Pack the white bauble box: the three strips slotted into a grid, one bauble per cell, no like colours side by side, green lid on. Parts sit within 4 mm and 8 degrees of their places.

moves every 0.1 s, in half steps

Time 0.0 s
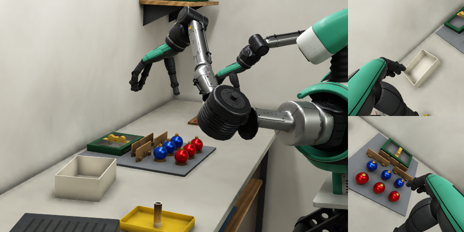C513 R548589717499600499410500545096t515488623i521606624m504606625r487607622l472604602e654531725 L490565618500600500590500456096t515512623i521394624m504394625r487393622l472396602e527562537

hold
B502497496
B506488487
B511475474
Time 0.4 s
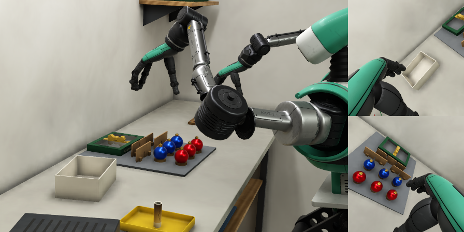C513 R551589721499600500412499547096t515488623i521606624m504606625r487607622l472604602e656531727 L489565623500600501589500454096t515512623i521394624m504394625r487393622l472396602e525562540

B515463461
B520453450
B523445442
B524440436
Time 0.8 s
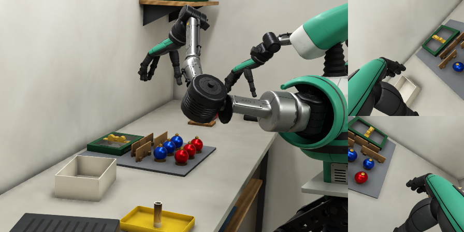C513 R570590754499600500419500559096t515488623i521606624m504606625r487607622l472604602e673531742 L495565667500600500581500441096t515512623i521394624m504394625r487393622l472396602e519562574

B524439434
B524440435
B523443440
B521450447
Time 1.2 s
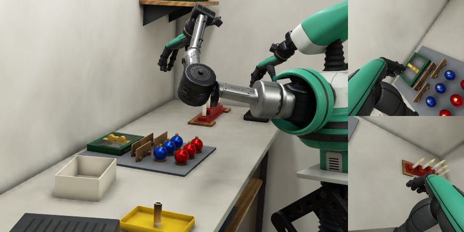C513 R600590788499600499431500573096t515488623i521606624m504606625r487607622l472604602e699532757 L510565716500600500569500428096t515512623i521394624m504394625r487393622l472396602e517562621

B518460456
B513471468
B507484482
hold
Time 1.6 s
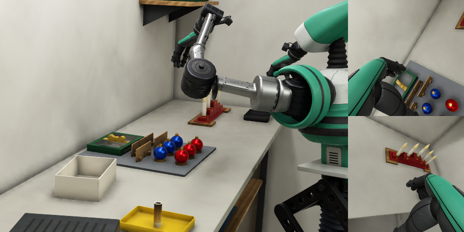C513 R615590802499600499437500578096t515488623i521606624m504606625r487607622l472604602e713532764 L520565737500600499563500423096t515512623i521394624m504394625r487393622l472396602e519562646

hold
hold
hold
hold
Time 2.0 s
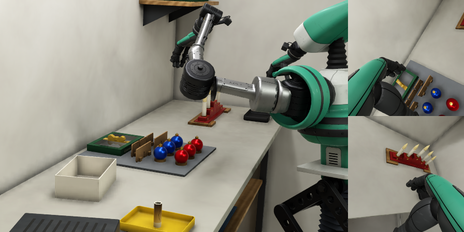C513 R614589800499600500437500578096t515488623i521606624m504606625r487607622l472604602e713531764 L519565735500600500563500423096t515512623i521394624m504394625r487393622l472396602e519562646

hold
hold
hold
hold
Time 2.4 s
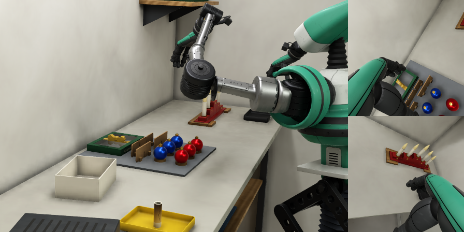C513 R614589800499600500437500578096t515488623i521606624m504606625r487607622l472604602e713532764 L519565735500600500563500423096t515512623i521394624m504394625r487393622l472396602e519562646

hold
hold
Lr500502500
Li501500500m501500500r500520501l501508504
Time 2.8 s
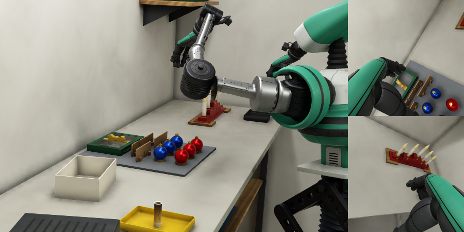C513 R614589801499600500437500578096t515488623i521606624m504606625r487607622l472604602e713532764 L519565735500600500563500423096t515512623i521394624m504394625r488395622l472396602e519562646

Li502500500r501552487l503537506
Li502500500m502500500r502563458l507561486
Lr502543447l506555457
Lr502515460l505527453
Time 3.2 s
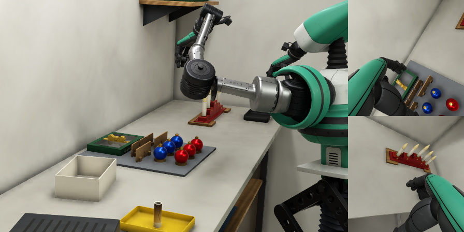C513 R614589801499600500437500578096t515488623i521606624m504606625r487607622l472604602e713531764 L519565735500600500563500423096t515512623i523394624m506394625r489460576l480462578e519562646

Li501500500r501501486
Lr500500498l500499493
L498502500t500498501i500506501m500503500r500500497l500500497
L490516500500496500500t500492501i500511501m500508500
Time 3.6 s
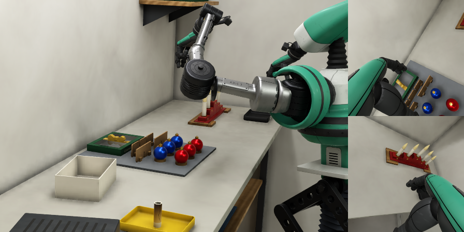C513 R614589801499600500437500578096t515488623i521606624m504606625r487607622l472604602e713531764 L519565735500600500563500423096t515511623i524398625m506395625r490460568l479461561e519562646

L480534499500490502500t500489501i500514501m500512500
L465560500500484502500t500488501i500512500m500512500
L453578500502480502500t500488500i500511500m500512500
L445590499502476502500t500488500i500511500m500512500
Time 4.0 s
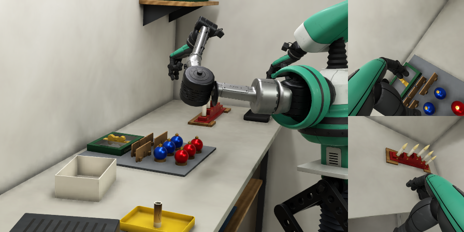C513 R614590801499600500437500578096t515488623i521606624m504606625r487607622l472604602e713531764 L511578735499600501572501431069t515496625i524414626m506411625r490460566l478461559e518566642

L441594500503474504500t500488500i500512500m500512500
L441596502503474504500t500488500i500511500m500512500
L443594501503474504500t500489500i500512500m500512500e500524488
L443594499503474504500t500490500i500511500m500512500e501522492
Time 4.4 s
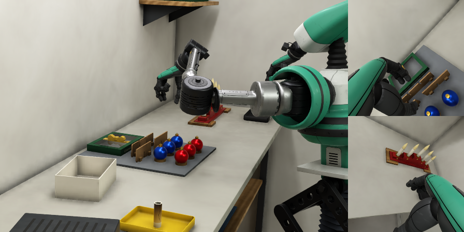C513 R614590801499600500437500578096t515488623i521606624m504606625r487607622l472604602e713532764 L499598736497600502584504446040t515482625i524429626m506426625r490460566l478461559e518573639

L441594500503474504500t500491500i500506500m500511500e501524496
L441592500503474504500t500491500i500504500m500505500
L443590501503474504500t500496500m500503500
L443580501501480504500t500496500
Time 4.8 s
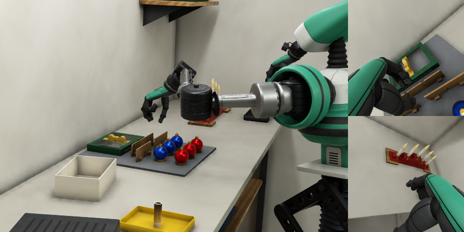C513 R614589801499600500437500578096t515488623i521606624m504606625r487607622l472604602e713531764 L487617736495600502592506462025t515474625i524434626m506434625r490460566l478461559e519578639

L443564501501488504500t500497499i500503499m500503499r500500499
L449542500t500498500i500500499m500501500
L462526500
L480510499i500499500
